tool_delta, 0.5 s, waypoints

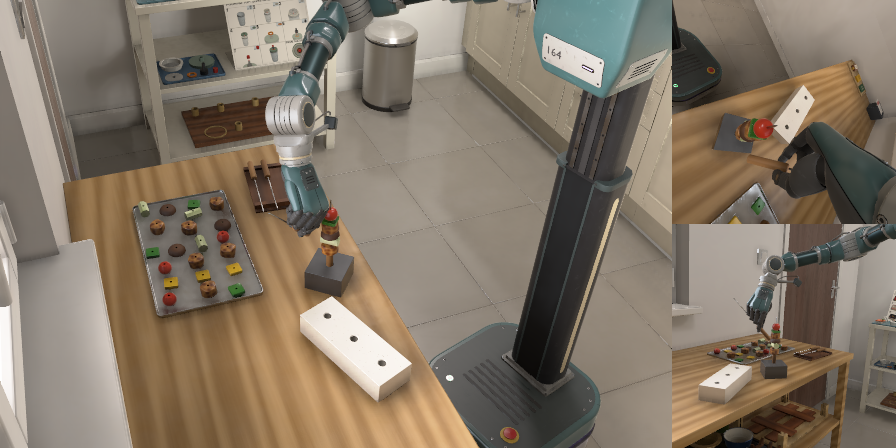R -56 893 1088, -34 94 7, 64 28 -71, 2, tips 16 35 124, 16 59 126, 7 45 63, -10 43 56, -22 42 51. Base. Camera 1820, 1 63 78, 100 -2 0

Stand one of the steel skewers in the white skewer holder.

R493540497501482530498t500509498i501491497m500500500r500500500l501500500 B500500500
